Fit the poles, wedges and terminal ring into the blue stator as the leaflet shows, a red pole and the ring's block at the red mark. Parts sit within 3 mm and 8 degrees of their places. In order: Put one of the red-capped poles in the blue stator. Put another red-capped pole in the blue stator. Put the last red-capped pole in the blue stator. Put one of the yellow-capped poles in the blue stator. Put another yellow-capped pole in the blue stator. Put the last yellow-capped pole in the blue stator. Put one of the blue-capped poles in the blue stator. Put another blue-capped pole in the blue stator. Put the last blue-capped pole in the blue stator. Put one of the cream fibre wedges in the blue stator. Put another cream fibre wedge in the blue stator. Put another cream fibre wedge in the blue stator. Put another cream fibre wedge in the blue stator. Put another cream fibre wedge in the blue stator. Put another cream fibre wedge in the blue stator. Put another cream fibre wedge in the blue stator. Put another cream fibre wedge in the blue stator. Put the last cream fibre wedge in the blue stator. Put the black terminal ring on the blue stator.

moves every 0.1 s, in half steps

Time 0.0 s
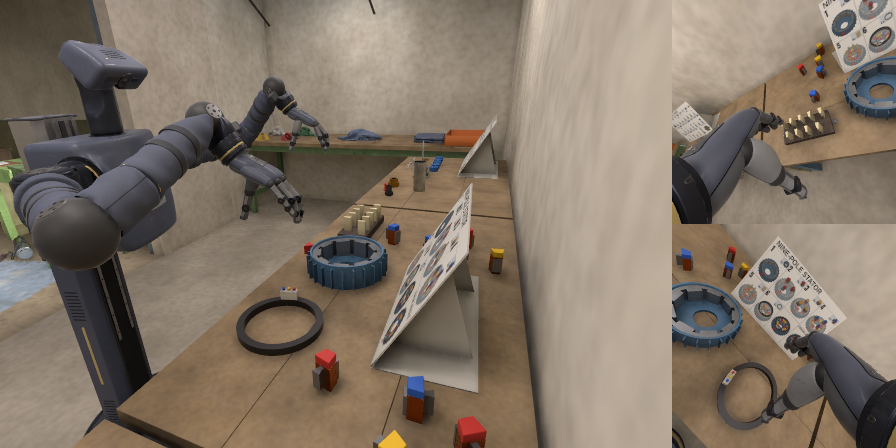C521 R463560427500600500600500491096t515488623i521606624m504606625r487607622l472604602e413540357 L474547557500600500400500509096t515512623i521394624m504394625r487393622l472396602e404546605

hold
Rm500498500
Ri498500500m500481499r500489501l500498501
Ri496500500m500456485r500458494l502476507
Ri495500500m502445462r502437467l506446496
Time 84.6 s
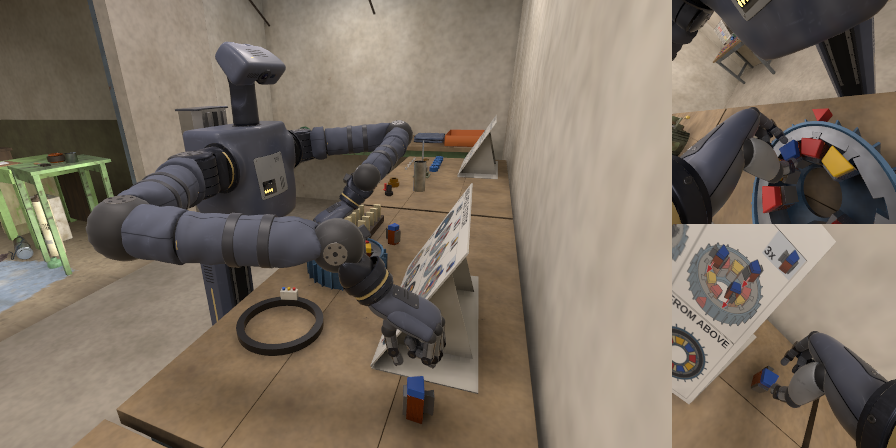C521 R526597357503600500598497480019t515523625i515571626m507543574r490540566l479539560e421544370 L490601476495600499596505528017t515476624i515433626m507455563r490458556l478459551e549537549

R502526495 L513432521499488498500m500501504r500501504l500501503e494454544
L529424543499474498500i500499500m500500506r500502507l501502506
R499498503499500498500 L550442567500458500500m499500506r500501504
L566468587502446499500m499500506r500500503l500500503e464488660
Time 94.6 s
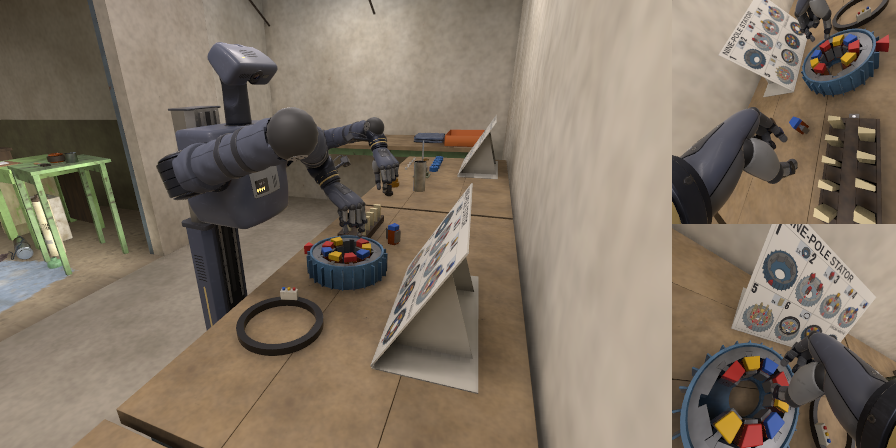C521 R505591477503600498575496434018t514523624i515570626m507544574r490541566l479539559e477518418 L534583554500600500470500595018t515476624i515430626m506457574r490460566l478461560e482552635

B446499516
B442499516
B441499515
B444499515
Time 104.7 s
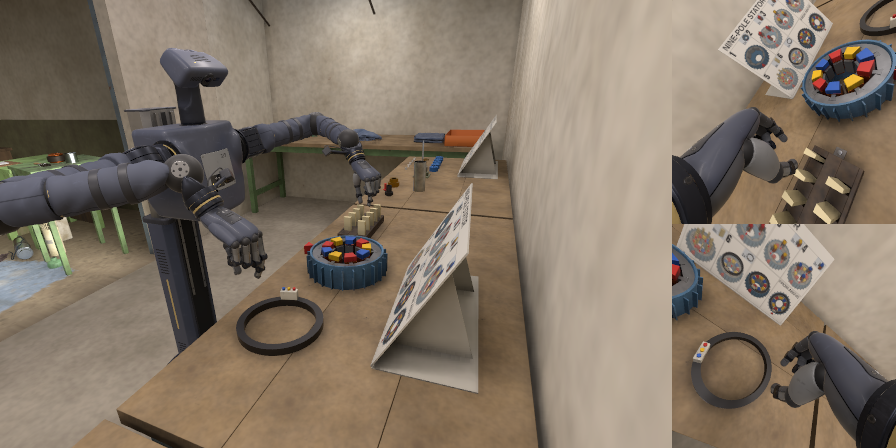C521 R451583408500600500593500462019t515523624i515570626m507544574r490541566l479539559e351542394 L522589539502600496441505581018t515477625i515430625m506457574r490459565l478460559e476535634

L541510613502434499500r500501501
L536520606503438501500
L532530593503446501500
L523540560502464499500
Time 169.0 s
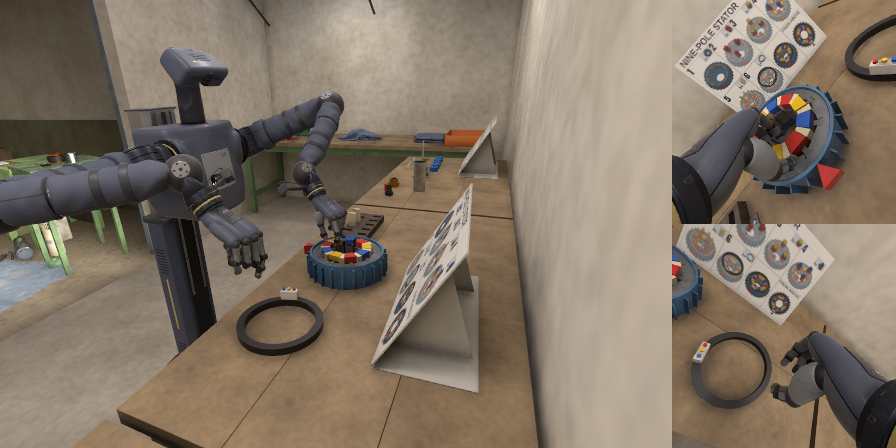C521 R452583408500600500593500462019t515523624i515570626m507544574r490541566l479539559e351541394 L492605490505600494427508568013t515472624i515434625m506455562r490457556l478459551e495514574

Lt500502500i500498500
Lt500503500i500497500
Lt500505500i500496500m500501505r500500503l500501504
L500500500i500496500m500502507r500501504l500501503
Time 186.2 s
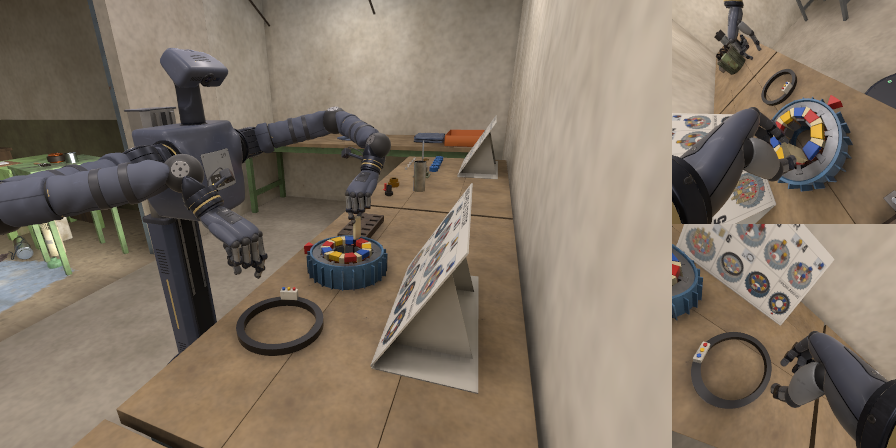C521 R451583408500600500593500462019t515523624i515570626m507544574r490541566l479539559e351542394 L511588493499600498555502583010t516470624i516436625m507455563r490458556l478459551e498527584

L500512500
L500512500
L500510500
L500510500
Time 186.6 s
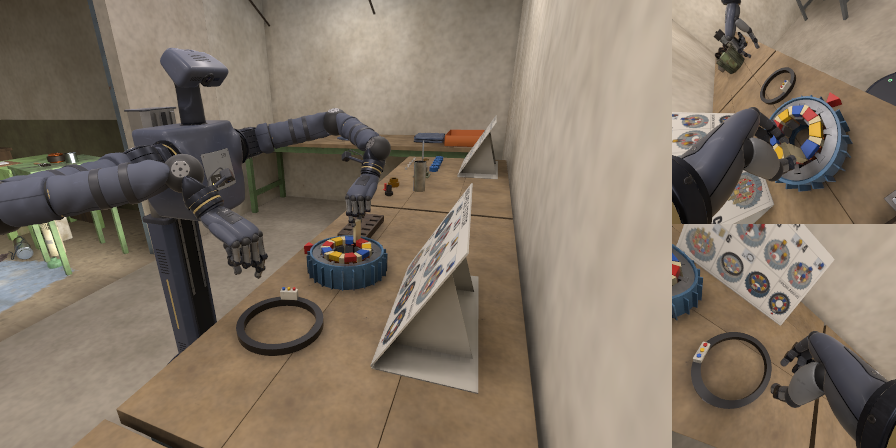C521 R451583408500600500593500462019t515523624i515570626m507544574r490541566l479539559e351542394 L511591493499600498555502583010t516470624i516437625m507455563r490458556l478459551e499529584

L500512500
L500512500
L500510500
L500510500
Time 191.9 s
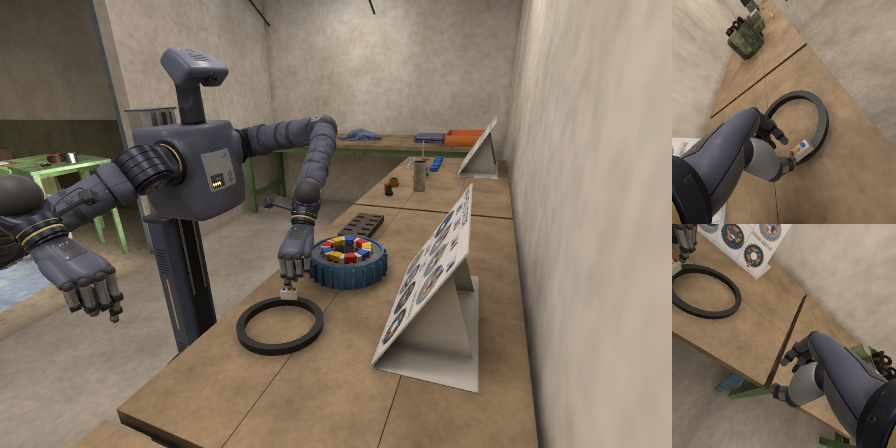C521 R398583376500600500593500463019t515523624i515570626m507544574r490541566l479539559e317572422 L469608439498600496525504597011t515472624i515435626m506457574r490460566l479461560e488530536

Le500500500
L501500502500500500500
hold
hold
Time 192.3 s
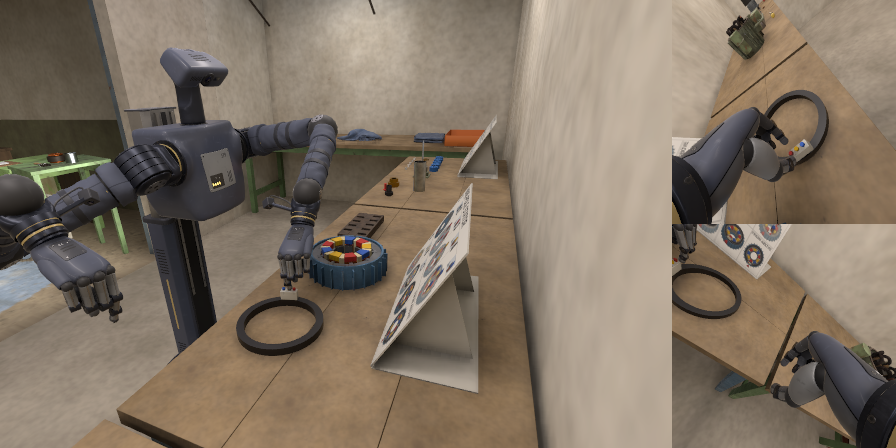C521 R398583376500600500593500462019t515523624i515570626m507544574r490541566l479539559e317572421 L469608439499600496525504597011t515472624i515435626m506457574r490460566l479461560e488530536

L494518502500492500500
L490536501500484500500e490496484
L492536501e496512489
L498528501t500496500i501506499e501518496
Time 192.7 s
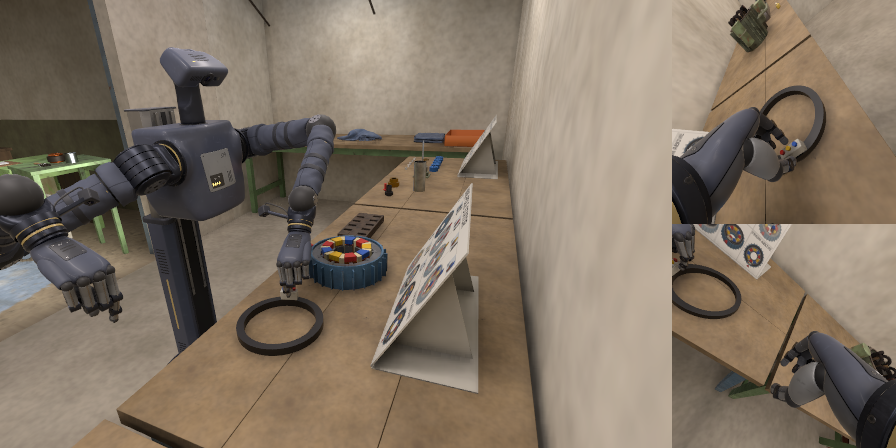C521 R398583376500600500593500462019t515523624i515570626m507544574r490541566l479539559e317571421 L467613439499600496518504598011t515472624i515435626m506457574r490460566l479461560e487531534

L501518502i501507499e502516499
L500512500t500496501i501506500e503514503
Lt500497500i500499500e503510503
Lt500498499i500502499
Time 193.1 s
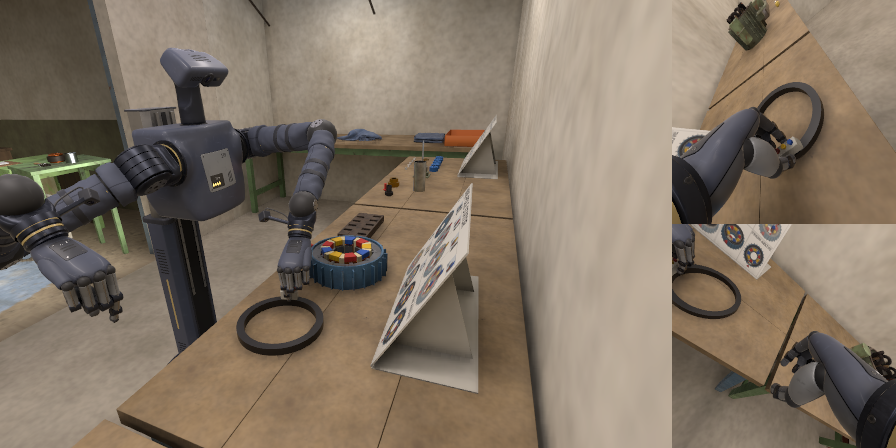C521 R398583376500600500593500462019t515523624i515570626m507544574r490541566l479539559e317571421 L467616439499600496518504598006t515469625i516440626m506457574r490460566l479461560e488534534

Lt501493497i501508497m500500498r500500498l500500498
Lt501488496i502514495m500500497r500500497l501500497
L500496500498500501500t501487496i502515495m500500497r500500497
L501478502488498502500m500500497r500500497l501499497e512496521
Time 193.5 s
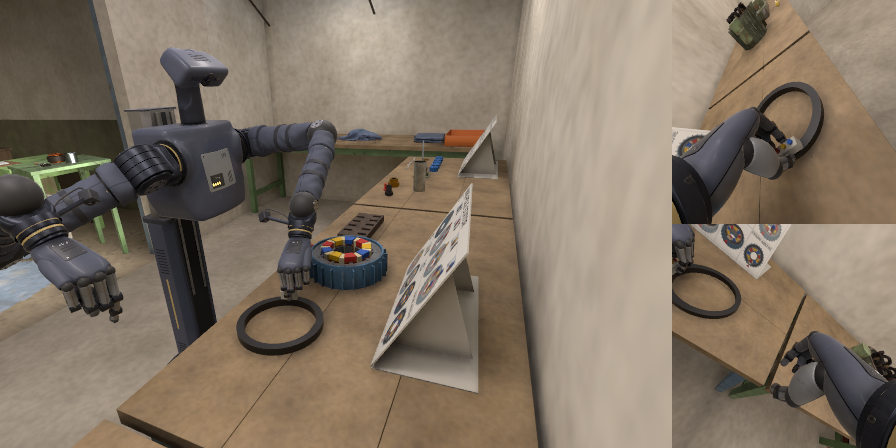C521 R398583376500600500593500462019t515523624i515570626m507544574r490541566l479539559e317572421 L467616439499600496518504598004t515467624i516441625m506456572r490460564l479461557e488534535

L502456506476498504500t501487496i502513496m500500497r500500497e524498547
L501432508466500505500m500500497r500500497l500500498e535514564
L501416508460500507500i502514495m500500497r500500497l500500498
L501412510472498505500
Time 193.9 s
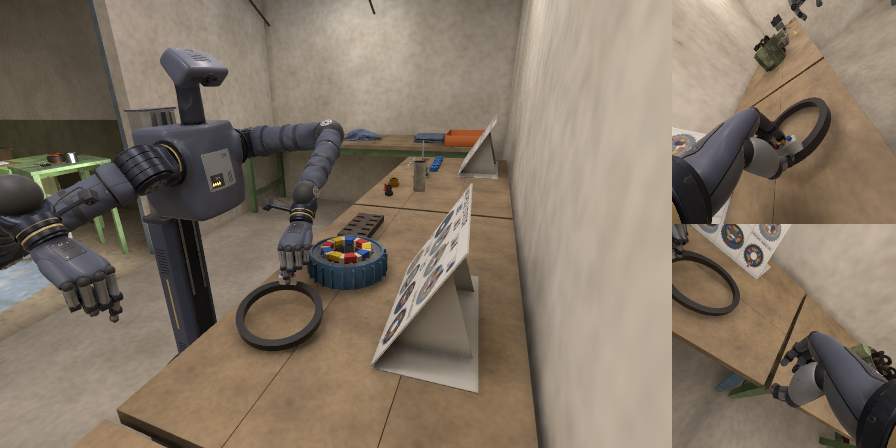C521 R398583376500600500593500463019t515523624i515570626m507544574r490541566l479539559e317571421 L468603440496596473516527595003t515466623i515439626m506456568r490460560l479460554e494535547

L499416517491494503500t502490497i503516494m500500497r500499497l500499498e508462537
L501432534500480500500e509470545
L505446553500468500500m500500497l500499498
L512466572498456501500
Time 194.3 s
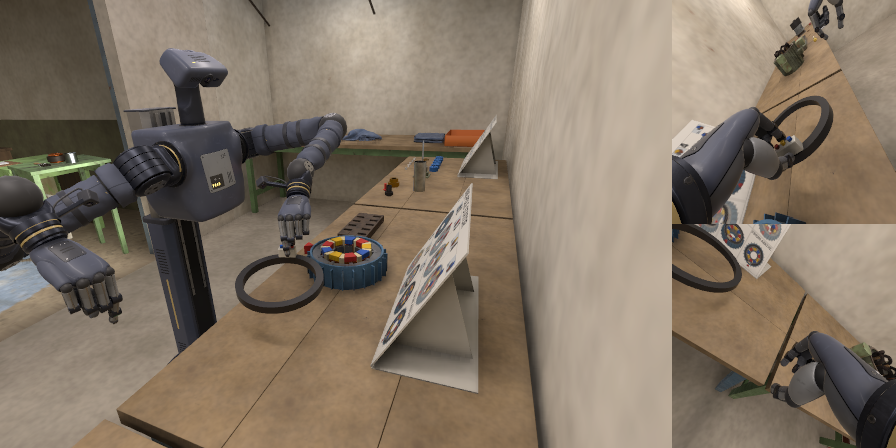C521 R398583375500600500593500462019t515523624i515570626m507544574r490541566l479539559e317572421 L468588447499595470503530595004t515466623i516440626m507456565r490459557l478459552e497531558

L514482580498448501500t502489497m500499498r500499499l500499499
L514494580498446501500
L513496576500446500500e504518530
L514498571500444500500r499499499e501504515
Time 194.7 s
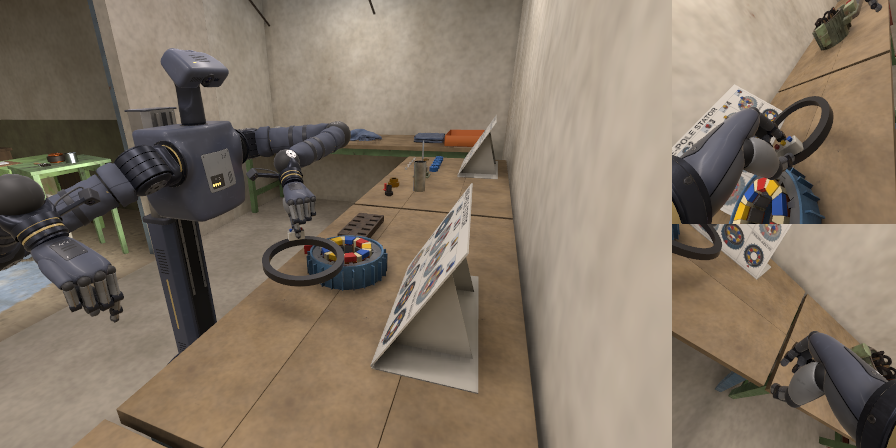C521 R398583376500600500593500463019t515523624i515570626m507544574r490541566l479539559e317572421 L471586462509595470471532590004t515466623i516440626m507455563r490458557l478458551e500538569

L517500568500444500500
L520504565502444499500
L523504562502444499500
L526506557502446499500
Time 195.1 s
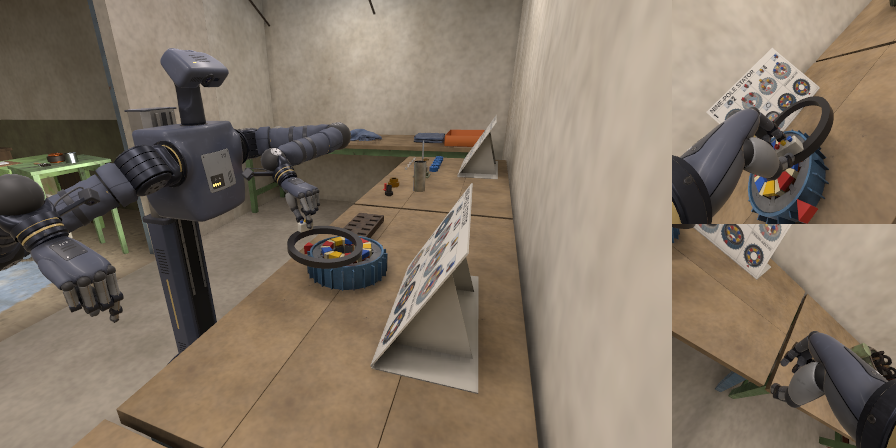C521 R398583376500600500593500462019t515523624i515570626m507544574r490541566l479539559e317572421 L477585478522595477433532567004t514466623i516440626m507455563r490458556l478458551e500540570

L526508552502446499500e499504479
L524516545502454499500e497510478
L520524533504464499500e497518480
L513534519504478499500e499520485
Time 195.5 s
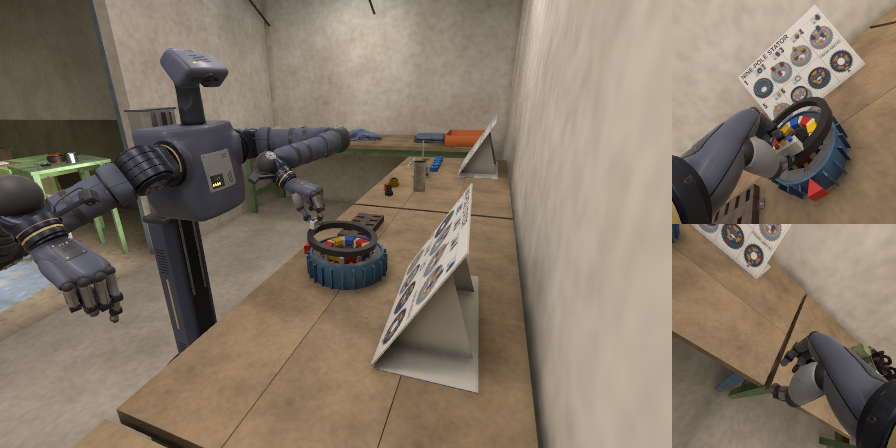C521 R398583376500600500593500462019t515523624i515570626m507544574r490541566l479539559e317572421 L482589488528595486414531541004t515466623i516440626m507455563r489458556l478458551e500543567

Re502502499 L504536507e499518492
L501526502e498514494
L500510500e499508498
L501502502499500498500e500500500
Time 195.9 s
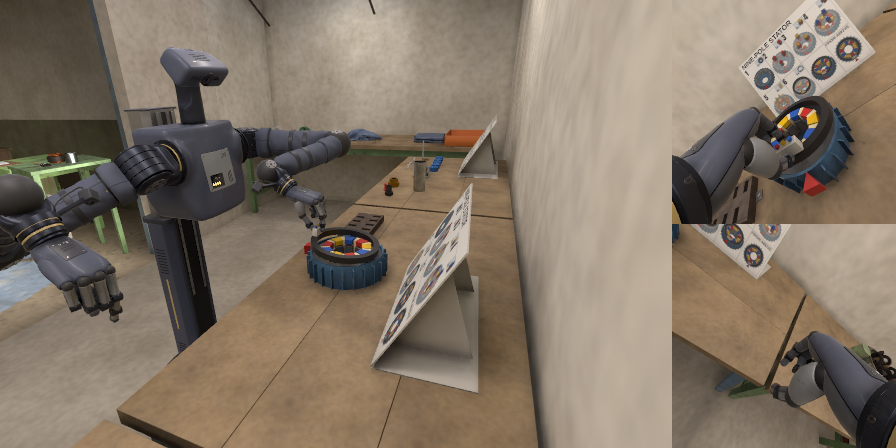C521 R398583376500600500593500462019t515523624i515570626m507544574r490541566l479539559e317572421 L483594489528595488413531538004t515467623i516440626m507455563r489458556l478458551e499545566

hold
Lt503489497r500499500
L498498501
L496500501498498494500
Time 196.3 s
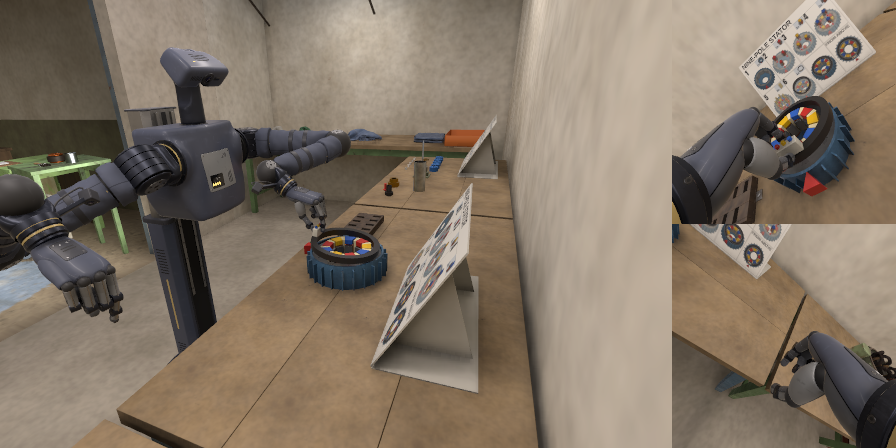C521 R398583376500600500593500462019t515523624i515570626m507544574r490541566l479539559e317572421 L483594489529595488413531538004t515467623i516440626m507455563r490457556l478458551e499545566

L495504504494496487500
L496508506493494486500
L496512506495494485500
L495516504
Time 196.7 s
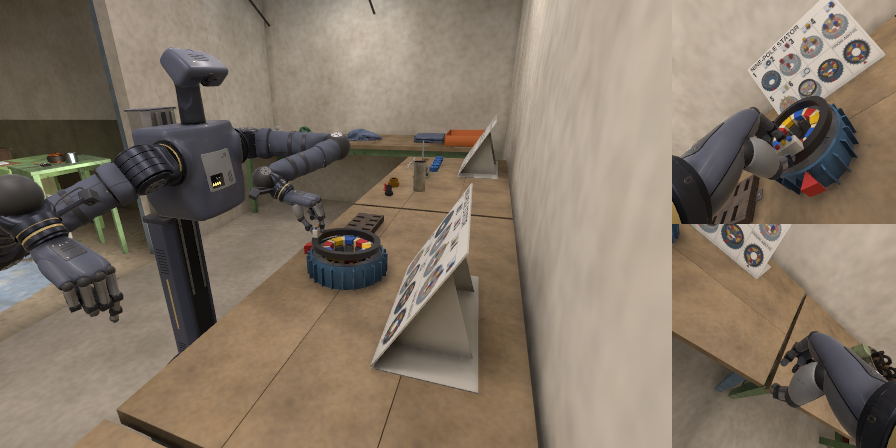C521 R398583376500600500593500462019t515523624i515570626m507544574r490541566l479539559e317572421 L483596490538591485415540533004t516467623i516440626m507455563r490457556l478458551e499548562

L496520501
L500520500497500499500
L500516500
L500508500499500498500
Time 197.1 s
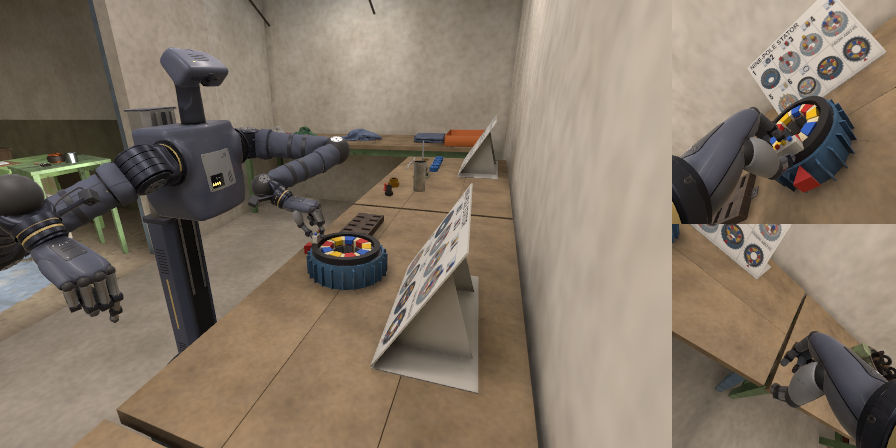C521 R398583376500600500593500462019t515523624i515570626m507544574r490541566l479539559e317572421 L482600490539591484415542533004t515467623i516440626m507455563r490457556l478458551e498551561

L498502501
hold
hold
Lt502492498i501514495
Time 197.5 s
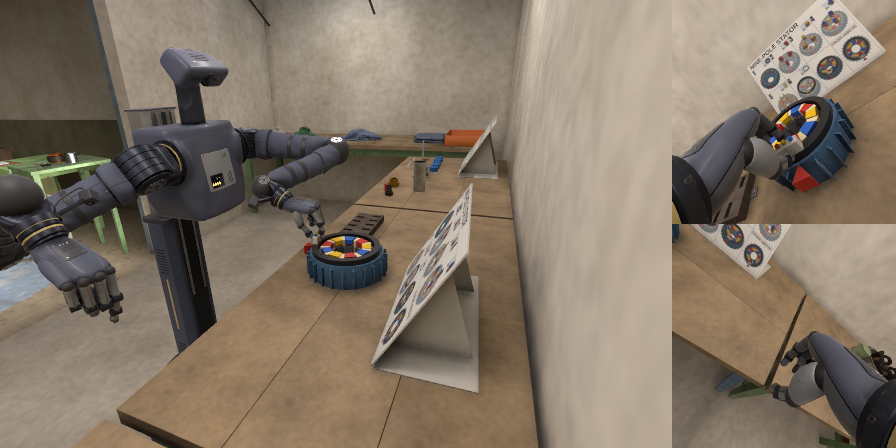C521 R398583376500600500593500462019t515523624i515570626m507544574r490541566l479539559e317572421 L482600490539591485415542533004t515466623i516439626m507455563r490457556l478458551e498551561

L500498500500500500500t501497499i501506498e502490499
L500494500t500501500i500499500
R498500501 L498492501t500502500i500498500
L498492501t500502500i500498500
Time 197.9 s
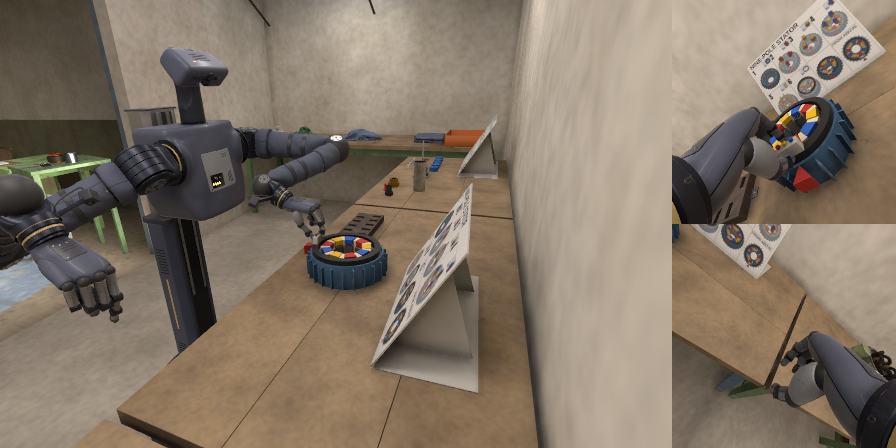C521 R398583376500600500593500462019t515523624i515570626m507544574r490541566l479539559e317572422 L482600490539591485415542533007t515468624i516438626m507455563r490457556l478458551e498550561

L501488502
L501470502t501500500
L501446502501500502500t500498500
Re498500501 L503416503503500508500t500500501i499499499m500499503r500500503l500500502e503424514
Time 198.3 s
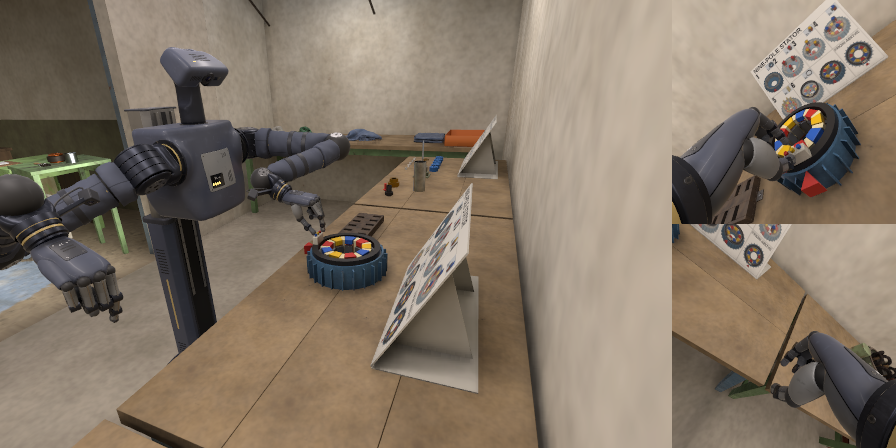C521 R398583376500600500593500462019t515523624i515570626m507544574r490541566l479539559e317572422 L482593490539591485415542533008t515469623i516436626m507455563r490457556l478458551e499546562

L508396510508500516500m500502507r500502506l501502505e495370529
L515396525516500535500t500502501m500501504r500501504l500501503e490364569
L520410533519500550500m500501506r500502505l501502505e489412592
L519434531516500547500t500501500m500500505e492460577
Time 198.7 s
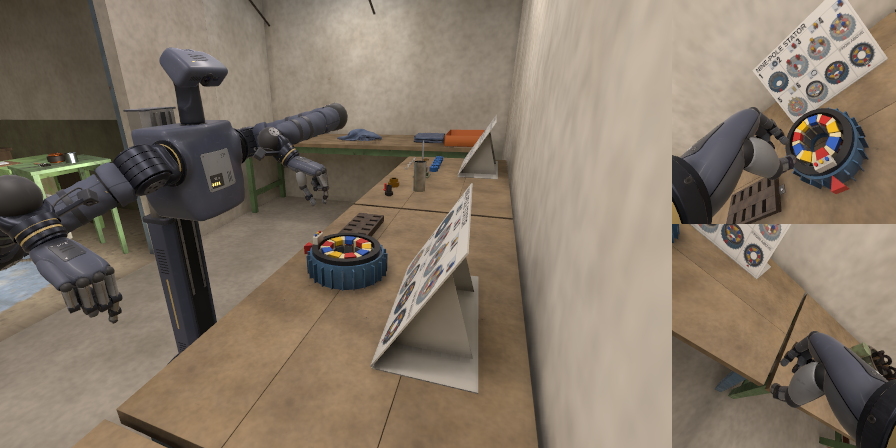C521 R398583376500600500593500462019t515523624i515570626m507544574r490541566l479539559e317572422 L484572495516598494408517536009t515470625i515435625m507456569r490459562l478460556e497522575

L514458523512500536500m500500505r500502503e495484546
L508480510508500518500r500500502l500500502
Lr500500502
L499500498500500500500
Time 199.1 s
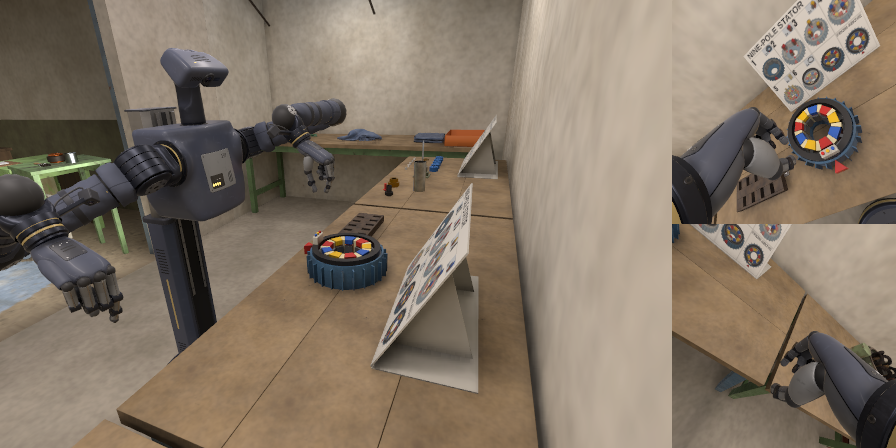C521 R398583376500600500593500462019t515523624i515570626m507544574r490541566l479539559e317572421 L486566498500600500407500536010t515470624i515435625m507456573r490460565l478461559e497520581

L500500500
hold
hold
hold
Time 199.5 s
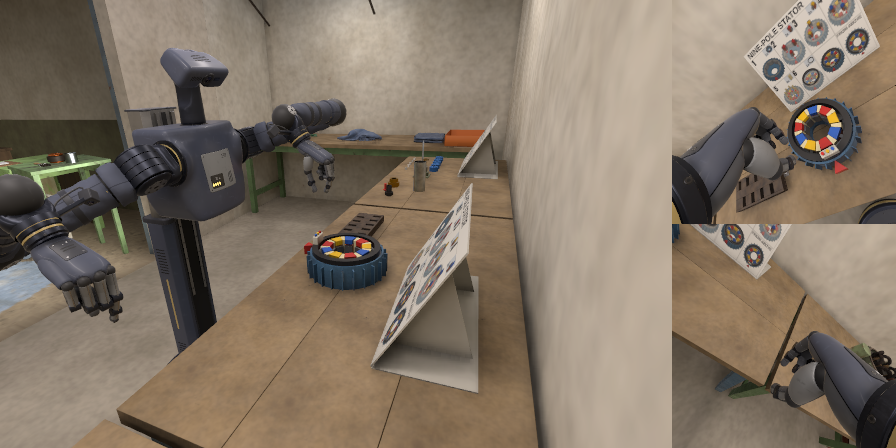C521 R398583376500600500593500462019t515523624i515570626m507544574r490541566l479539559e317572421 L486566498500600500407500536010t515470624i515435625m507456574r490460566l478461560e497520581

hold
hold
hold
hold
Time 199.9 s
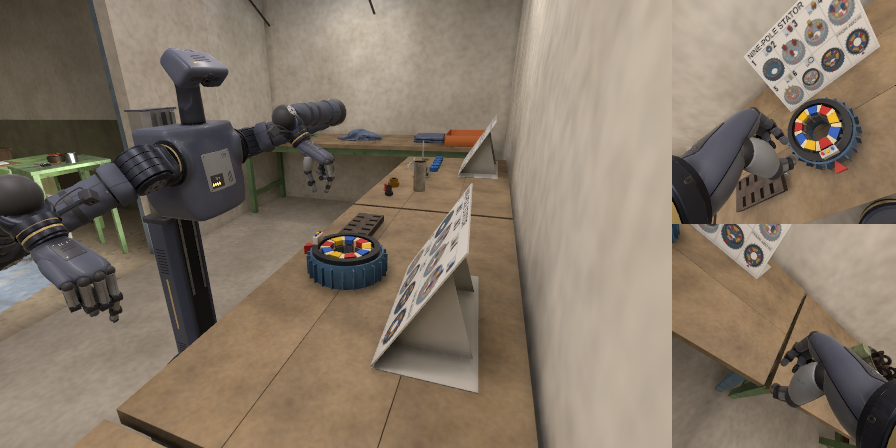C521 R398583376500600500593500462019t515523624i515570626m507544574r490541566l479539559e317572421 L486566498500600500407500536010t515470624i515435625m507456574r490460566l478461560e497520581

hold
hold
hold
hold
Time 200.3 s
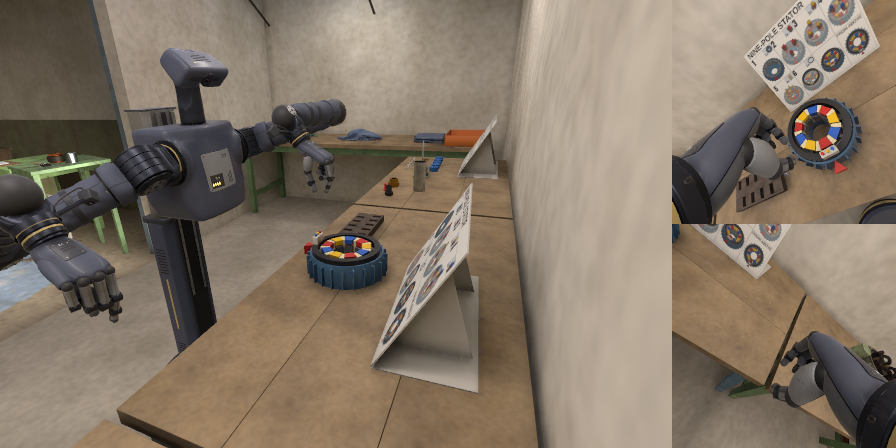C521 R398583376500600500593500462019t515523624i515570626m507544574r490541566l479539559e317572421 L486566498500600500407500536010t515470624i515435625m507456574r490460566l478461560e497520581

done
